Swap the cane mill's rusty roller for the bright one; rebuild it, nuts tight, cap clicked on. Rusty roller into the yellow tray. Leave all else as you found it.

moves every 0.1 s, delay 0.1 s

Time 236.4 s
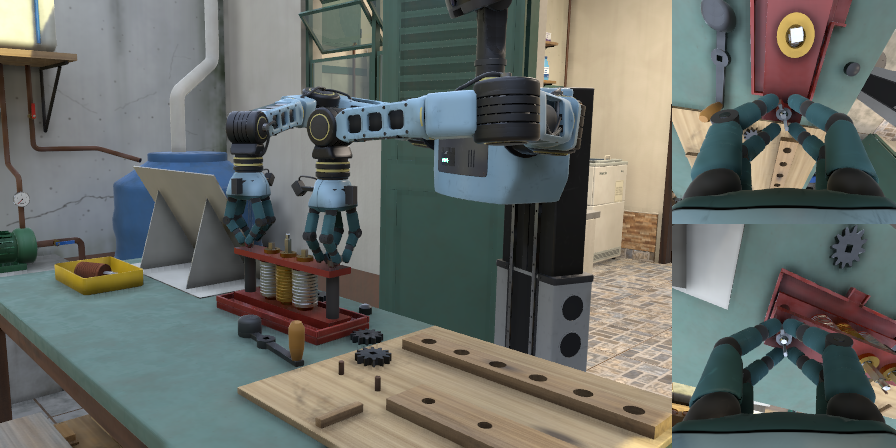C509 R459553562500600500587500450001t519490630i519507629m481510630r481493629e493487631 L502553517500600500571500570009t518512631i519487631m481489631r481512632e564492473

R500499501500567500500t500500499i500501500m500498499r500498500 L501499501500567500500i500503499
R500499501499567500500t500499500i500501501m500499500 L501499501500567500500
R501499501499556500500i500502501r500498501 L501500501500555500500i500504499r500497499
R501499502500534500500t500501500i500499500m500497499r500501500 L501499501500534500500
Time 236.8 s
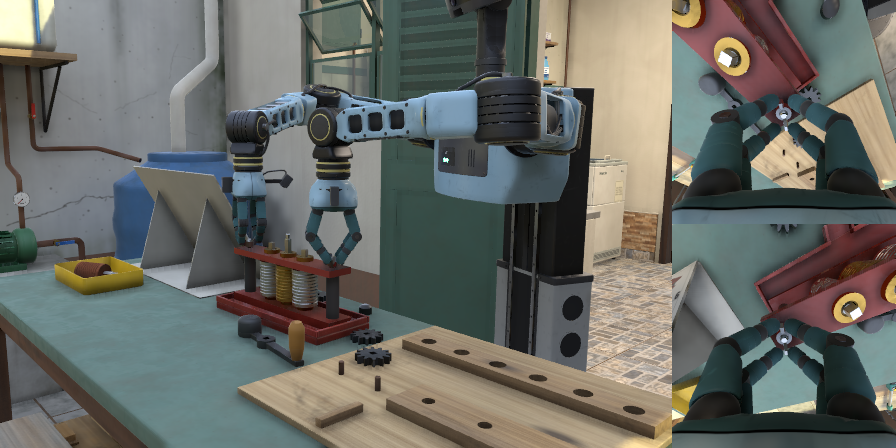C509 R459553562500600500523500403004t519488631i519508630m481512631r481491630e494485630 L502553517500600500600500496009t518512631i519487631m481489631r481512631e565492473

Rt500503498i500496498m500493497r500504498
Rt500502499i500498499m500495498r500502499 L501499501r500498499
Rm500495498r500501500
Rt500501500i500499500
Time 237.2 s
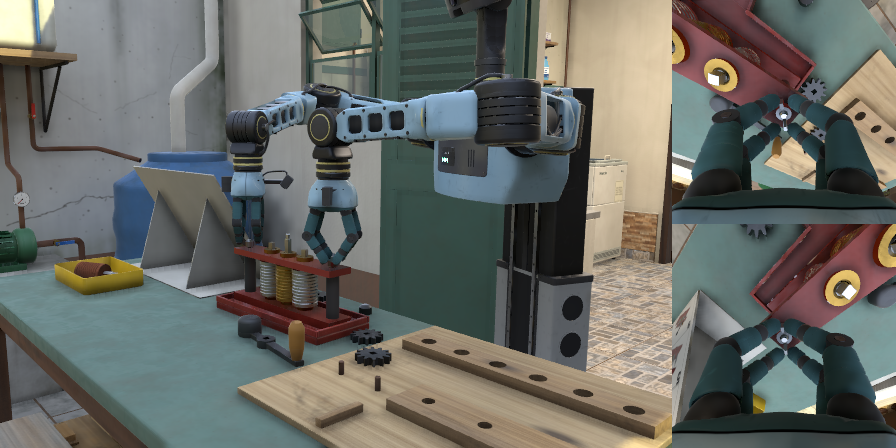C509 R459553562500600500503500400002t519489630i519508629m481511631r481493629e494485630 L502553517500600500597500476008t518512631i519488631m481489631r481511631e565493473

Rt500503499i500497499m500494497r500503499 Lr500499499
R501492501m500494498r500502499 L501491501
R501483501499498500500t500501500i500498500m500495499r500501500 L501483501500498500500
R502482501499481500500i500499500m500496499 L501482501500481500500
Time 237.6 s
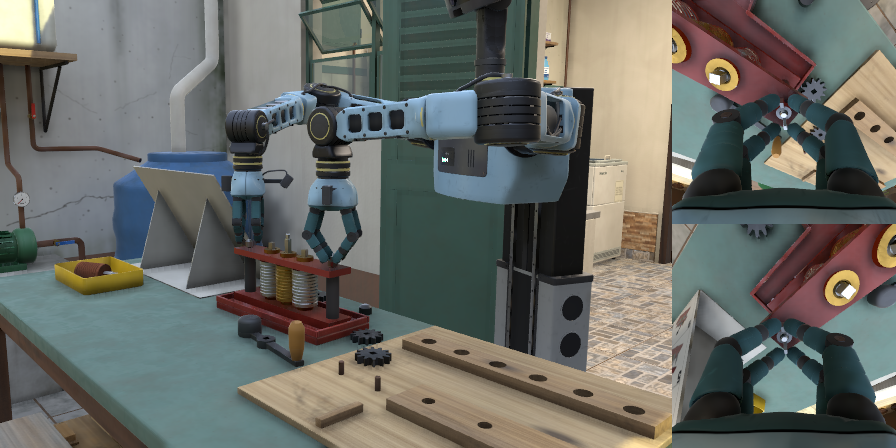C509 R459552562500600500503500400001t519490630i519507629m481510630r481493629e494484630 L502552517500600500597500477007t518512631i519488631m481489631r481511631e565493473

R502488501500459500500m500498499r500499500 L502489501500459500500i500501500r500501500e498493502
R501496501500442500500t500497501i500506502m500504501r500495502 L501496501500442500500i500498501e498494502
R500500501500435500500r500495502 L500499500500435500500r500501501
R500501501500433501500t500498501 L500500501500433500500
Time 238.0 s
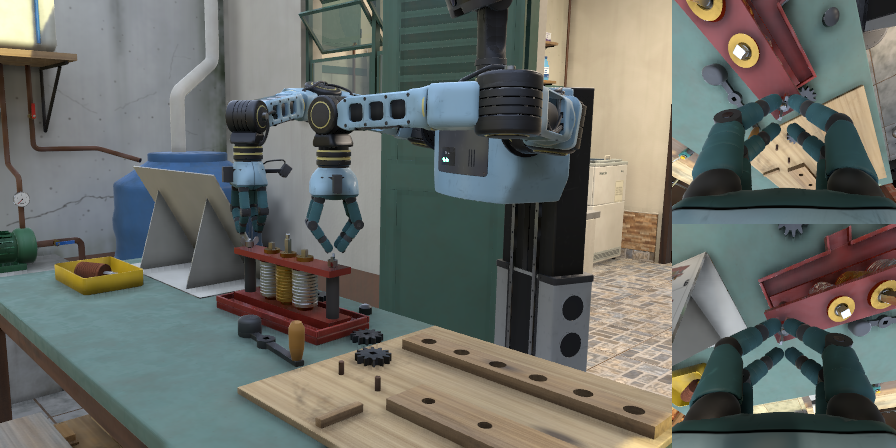C509 R459548562500600499550499414003t519489630i519509630m481509630r481491630e494484631 L502548517500600500597500526006t518512631i519490631m481489631r481512630e565490473

R501500501500432501500 L501500501500432500500i500499500
R502499501500432501500 L502500501500432500500
R502499501500433501500 L502499501500433500500
R501499501500433500500e500502498 L501499501500433500500e499495502
